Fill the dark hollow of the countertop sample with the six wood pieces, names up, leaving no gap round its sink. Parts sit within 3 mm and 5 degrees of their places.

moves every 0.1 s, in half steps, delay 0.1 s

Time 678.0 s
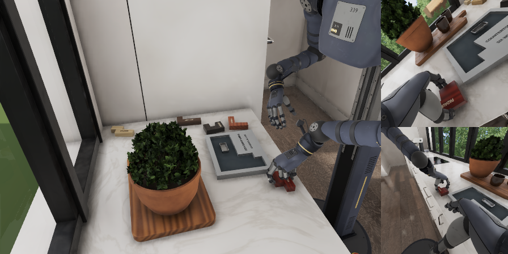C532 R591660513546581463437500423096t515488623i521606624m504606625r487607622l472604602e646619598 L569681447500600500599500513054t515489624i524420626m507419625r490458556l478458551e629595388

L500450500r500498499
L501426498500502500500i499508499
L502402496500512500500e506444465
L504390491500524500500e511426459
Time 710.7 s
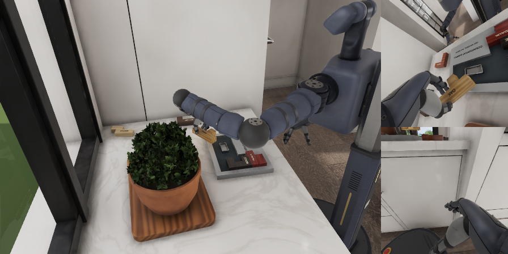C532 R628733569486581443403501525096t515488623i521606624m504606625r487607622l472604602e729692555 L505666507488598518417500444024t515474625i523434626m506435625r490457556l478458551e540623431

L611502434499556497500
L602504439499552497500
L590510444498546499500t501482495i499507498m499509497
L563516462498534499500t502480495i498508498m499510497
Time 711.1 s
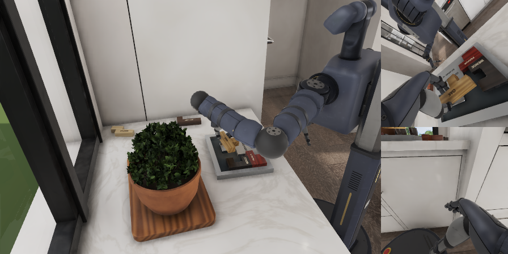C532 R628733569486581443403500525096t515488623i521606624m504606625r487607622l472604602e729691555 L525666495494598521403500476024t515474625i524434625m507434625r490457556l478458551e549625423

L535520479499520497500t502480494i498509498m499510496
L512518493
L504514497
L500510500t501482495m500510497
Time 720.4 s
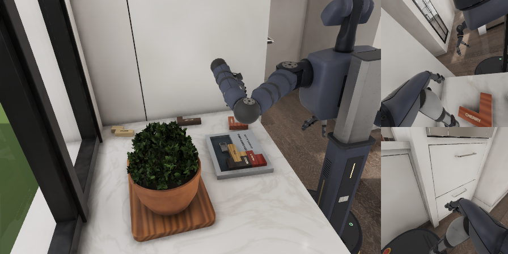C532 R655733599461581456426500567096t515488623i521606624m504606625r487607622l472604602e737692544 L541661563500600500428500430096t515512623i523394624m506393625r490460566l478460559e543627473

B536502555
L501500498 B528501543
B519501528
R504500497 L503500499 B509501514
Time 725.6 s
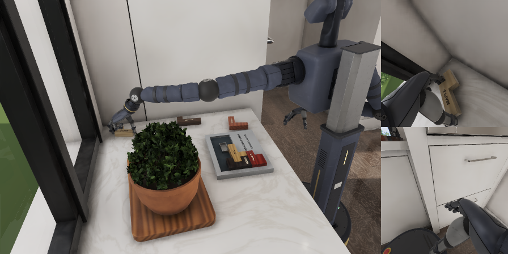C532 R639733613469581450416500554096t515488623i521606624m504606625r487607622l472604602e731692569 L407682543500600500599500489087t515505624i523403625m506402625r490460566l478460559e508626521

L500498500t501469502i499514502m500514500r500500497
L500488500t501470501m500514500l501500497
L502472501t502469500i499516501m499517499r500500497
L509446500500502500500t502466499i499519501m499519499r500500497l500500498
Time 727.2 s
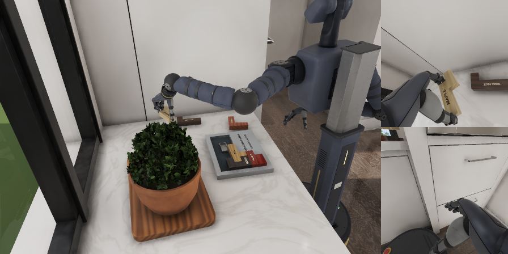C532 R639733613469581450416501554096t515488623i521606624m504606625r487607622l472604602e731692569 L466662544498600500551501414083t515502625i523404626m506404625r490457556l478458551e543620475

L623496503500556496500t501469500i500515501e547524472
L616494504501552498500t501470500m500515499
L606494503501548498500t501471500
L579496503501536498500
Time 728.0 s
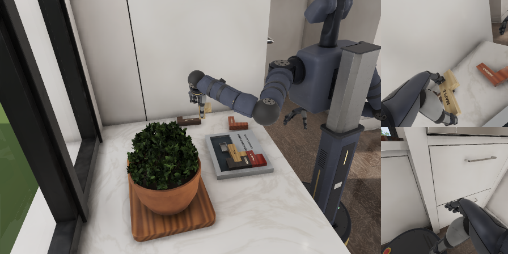C532 R639733613469581450416501554096t515488623i521606624m504606625r487607622l472604602e731692569 L501661545500600500498500400083t515502625i524404625m507404625r490457556l478458551e555625468

hold
Lt501475501i499512502m499513500
Li499512501 B494500501
Lm500512500 B481500502
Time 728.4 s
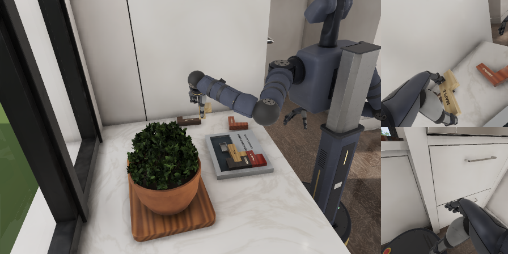C532 R639733613469581450416501554096t515488623i521606624m504606625r487607622l472604602e731692569 L501661545500600500498500400084t515502625i523404626m506404625r490457556l478458551e555625468

Lt501473500i500513501m500514499 B465500504
L505496489 B453500506
B445500507
B444499508
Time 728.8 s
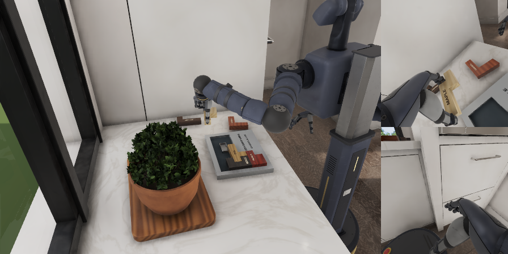C532 R646733595469581450415501553096t515488623i521606624m504606625r487607622l472604602e738692552 L509661525500600500499500400084t515502624i524404626m507404625r490457556l478458551e564625450

Lt501475501i499512501m500512500 B448499507
B457500504
B470500501
B486500502
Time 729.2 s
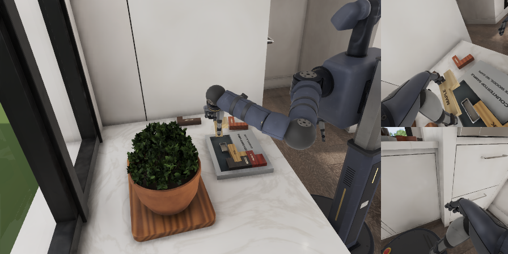C532 R654733577470581450414500551096t515488623i521606624m504606625r487607622l472604602e746692536 L518661505500600501501501400084t515503625i524404625m507404625r490457556l478458551e573625431

B497500506
B501500515
B501500529
L503498495 B500500542
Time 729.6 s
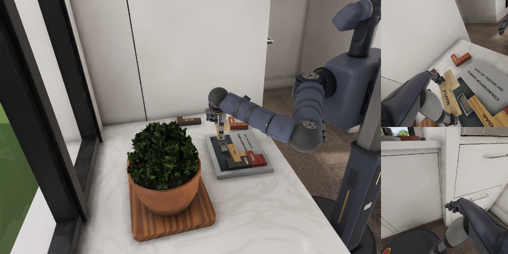C532 R652733577472581448413501549096t515488623i521606624m504606625r487607622l472604602e746692537 L518661502500600500504500400084t515503625i524404625m507404625r490457556l478458551e575625429

L502498492 B500500553
B500500562
R497500501 L500500500 B500500569
B500500573
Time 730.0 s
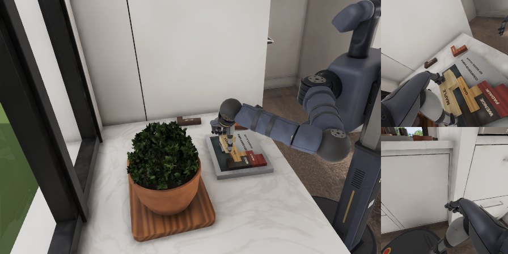C532 R642733574481581444406501533096t515488623i521606624m504606625r487607622l472604602e742692550 L523661477500600500521500402084t515503625i524404625m507404625r490457556l478458551e590625416

B500500576
B500500576
B500500574
B500500568
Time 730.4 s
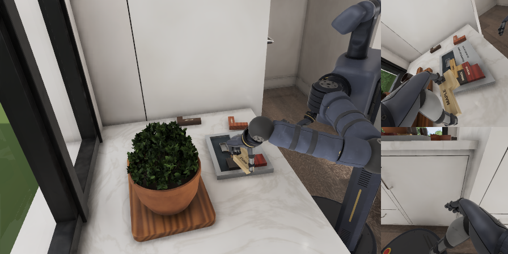C532 R629733568494581441401501511096t515488623i521606624m504606625r487607622l472604602e732692567 L535661446500600500542500409084t515503625i524404625m507404625r490457556l478458551e614625403

B500500561
B500500552
R502500501 B500500542
B500500530
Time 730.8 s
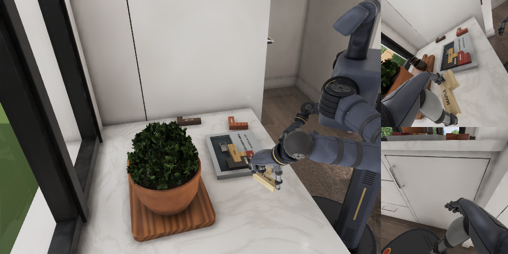C532 R620733561505581441400501492096t515488623i521606624m504606625r487607622l472604602e719692580 L551661423500600500559500419084t515503625i524404625m507404625r490457556l478458551e640625395

L498500504 B500500516
hold
L498498504
L499498502
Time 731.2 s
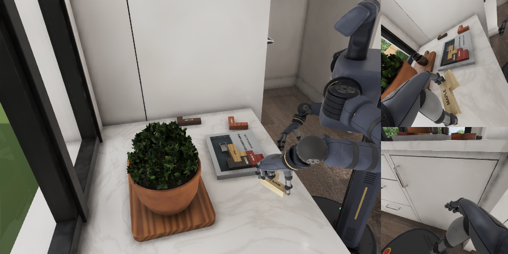C532 R618733559507581441401501489096t515488623i521606624m504606625r487607622l472604602e717692582 L553661420500600500561500421084t515503625i524404625m507404625r490457556l478458551e643625394

hold
hold
L492500512500504500500
L482502527500508500500
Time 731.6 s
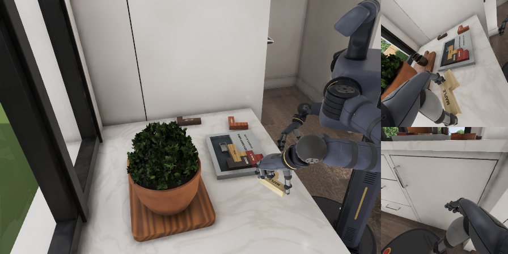C532 R618733559507581441401500489096t515488623i521606624m504606625r487607622l472604602e717692582 L552661421500600500560500420084t515503625i524404625m507404625r490457556l478458551e642625394

L467504548500514500500
L453506568500520500500
L441508587500524500500
L435508595500526500500
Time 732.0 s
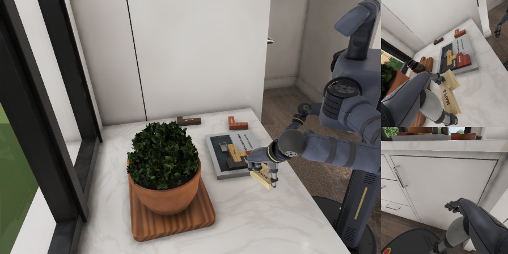C532 R618733559507581441401500489096t515488623i521606624m504606625r487607622l472604602e718692582 L545662433500600500551500414084t515503625i524404625m507404625r490457556l478458551e632624392

L432508598500528500500
L433508599500528500500
L433508599501528503500
L435510595501528503500
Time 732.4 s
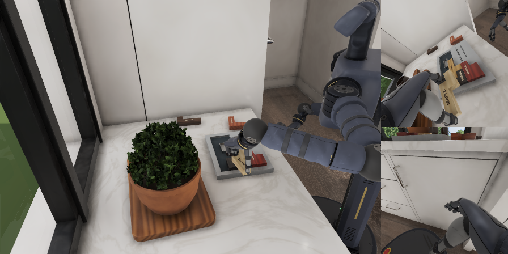C532 R618733559507581441401500489096t515488623i521606624m504606625r487607622l472604602e718692582 L530664454500600500531500405084t515503625i524404625m507404625r490457556l478458551e607622392

L441516587500526500500
L449520575500522500500
L466522550502514501500
L484522523501506503500
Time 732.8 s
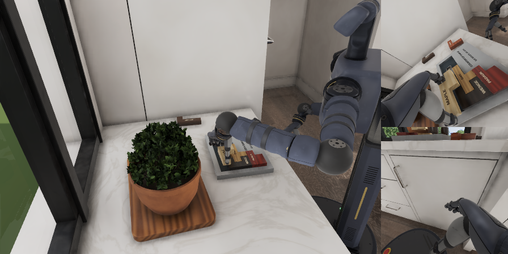C532 R618733560507581441401501489096t515488623i521606624m504606625r487607622l472604602e718692582 L517669472500600500513500401084t515503625i524404625m507404625r490457556l478458551e581622402

L496518507
L500510500
L500504500
hold
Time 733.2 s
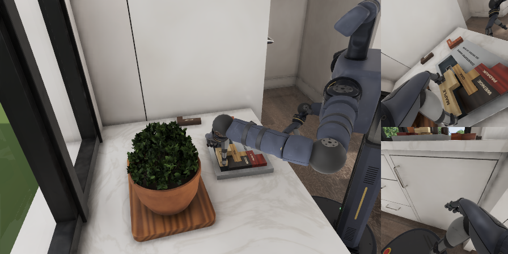C532 R618733559507581441401500489096t515488623i521606624m504606625r487607622l472604602e717692582 L516671473499600500512500401084t515503625i524404625m507404625r490457556l478458551e580622402

Lt502474501i499511501m499512500
hold
hold
hold
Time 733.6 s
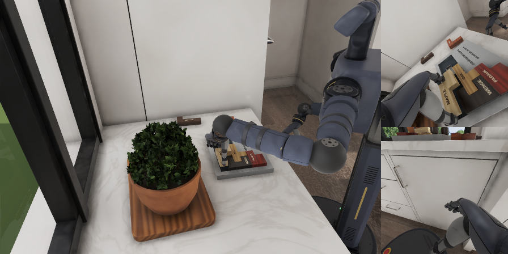C532 R618733559507581441401500489096t515488623i521606624m504606625r487607622l472604602e717692582 L516672473499600500512500401084t516502625i523404625m506404625r490457556l478458551e580622402

L502502501499500497500t501473500i500513501m500514499
L504506502500500496500
L503510504
L502514501
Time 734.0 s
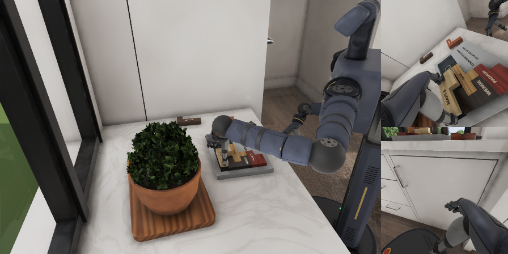C532 R618733560507581441401500489096t515488623i521606624m504606625r487607622l472604602e717692582 L517673474501600500512500401083t516502625i524404625m506404625r490457556l478458551e579623402

L503514499t500475501i499512502m500513500
L505512498
L505514498
L503518499t500473500
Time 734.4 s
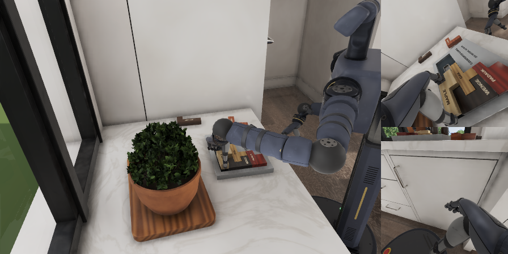C532 R618733560507581441401500489096t515488623i521606624m504606625r487607622l472604602e717692582 L518676473501600500513500401084t515502625i523404626m506404625r490457556l478458551e580623402

L500518500t501470500i499514501m500515499
L500518500498500499500t502469500i500515501
L502516501
Lt502470500i500514501
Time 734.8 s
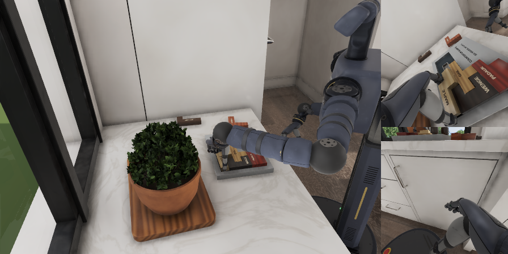C532 R618733559507581441401500489096t515488623i521606624m504606625r487607622l472604602e717692582 L517678473501600501513501401084t514502625i523404626m506404625r490457556l478458551e580623402

L504510500
Lt502471500i500513501m500514499
Lt502472501
hold
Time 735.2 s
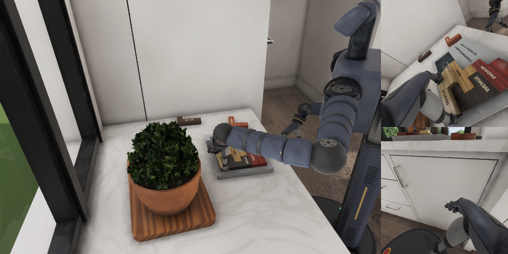C532 R618733559507581441401500489096t515488623i521606624m504606625r487607622l472604602e717692582 L517678473501600501513501401084t514502625i523404625m506404625r490457556l478458551e580623402

L504506502t502474501i500512501m500513500
L504498502m500512500
L504488500
L504480502
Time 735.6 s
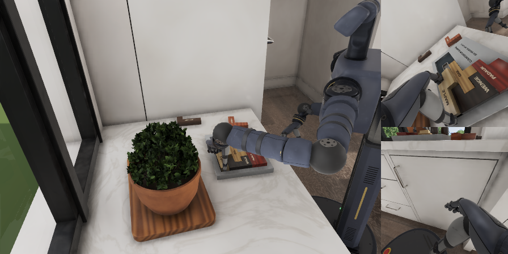C532 R618733559507581441401501489096t515488623i521606624m504606625r487607622l472604602e717692582 L517677473501600501513500401084t515503625i523404625m506404625r490457556l478458551e580623402

L502472501
L502474501
L502480501
L499486502
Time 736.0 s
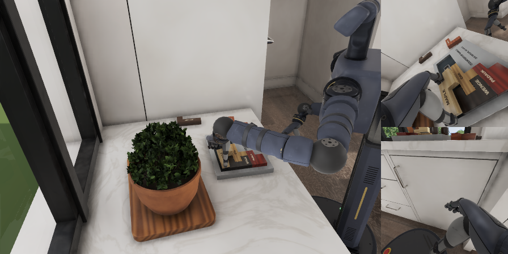C532 R618733560507581441401500489096t515488623i521606624m504606625r487607622l472604602e717692582 L518673473501600500513499401084t515503625i524404625m507404625r490457556l478458551e580622402

L500492500
L500496500
L500498500
hold
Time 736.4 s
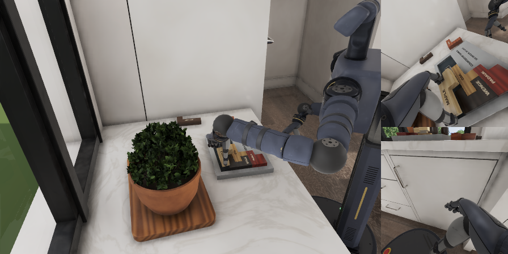C532 R618733560507581441401500489096t515488623i521606624m504606625r487607622l472604602e717692582 L518671473501600500513499401084t515503625i524404625m507404625r490457556l478458551e580622402

hold
L503490495
L507478486
L518474460
L531476433e552500472
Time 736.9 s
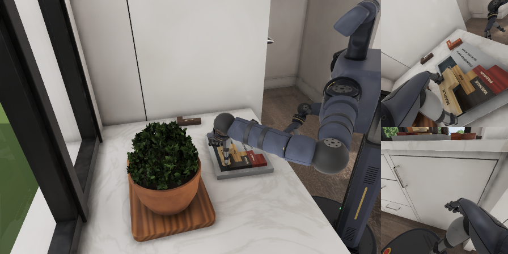C532 R618733560507581441401501489096t515488623i521606624m504606625r487607622l472604602e717692582 L519669471501600500513499401084t515503625i524404625m507404625r490457556l478458551e581622401

L540484410e572504467
L546492398e581506467
L548498394500500500500e586502471
L545504395e580502477
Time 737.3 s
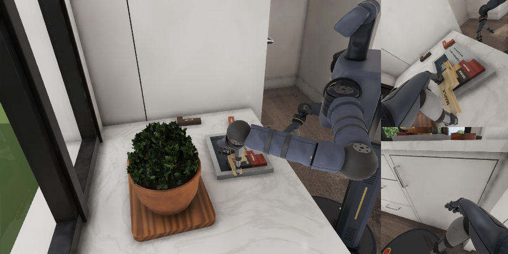C532 R618733559507581441401501489096t515488623i521606624m504606625r487607622l472604602e717692582 L528666451501600500513500401084t515503625i524404625m507404625r490457556l478458551e596623395

L542510407500500500500e568506489
L535518421
L523522449
L511526474500500500500
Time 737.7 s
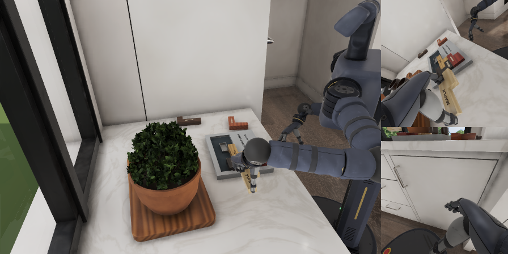C532 R618733559507581441401500489096t515488623i521606624m504606625r487607622l472604602e718692582 L536669432500600500513500401084t515503625i524404625m507404625r490457556l478458551e611624392

L502526492
L500528500
L499528502
L500528500
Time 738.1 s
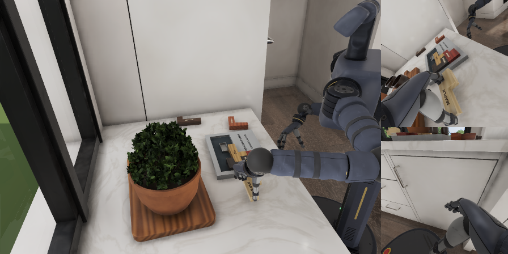C532 R618733560507581441401500489096t515488623i521606624m504606625r487607622l472604602e718692582 L537675430500600500513500401084t515503625i524404625m507404625r490457556l478458551e613624392

L500524500
L502522501
L502518501
L500514500
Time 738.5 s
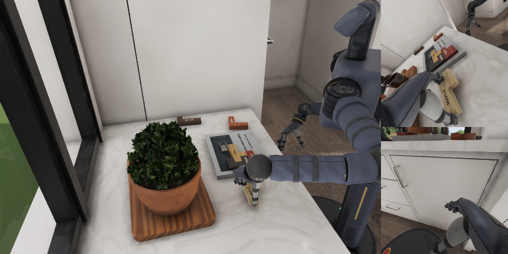C532 R618733559507581441401500489096t515488623i521606624m504606625r487607622l472604602e718692582 L537681430500600500513500401084t515503625i524404625m507404625r490457556l478458551e613624392

L500510500
L500508500
hold
L500502500
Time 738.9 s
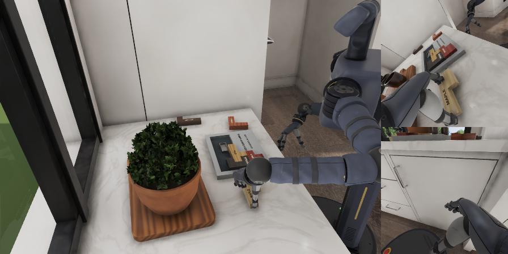C532 R618733560507581441401500489096t515488623i521606624m504606625r487607622l472604602e718692582 L537682430500600500513500401084t515503625i524404625m507404625r490457556l478458551e612624392

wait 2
Lt500487501i500506501m500506500
L500500500t500501500i500501500m500501500
L500498500t500502500i500499500m500499500
Lt500502500i500497500m500497500
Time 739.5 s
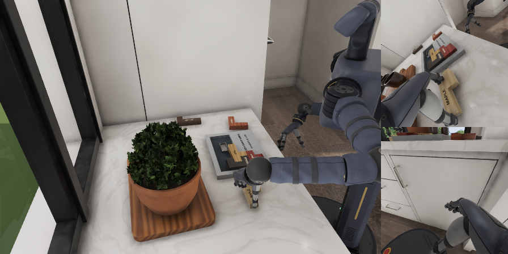C532 R618733560507581441401500489096t515488623i521606624m504606625r487607622l472604602e718692582 L537682430500600500513500401087t515505624i524403625m507403625r490457556l478458551e612624392

Lt500502500i500496500m500496500
Lt500506499i500492499m500491500r500501502l500501501
Lr500500504l500501504
Lr500501505l500501503
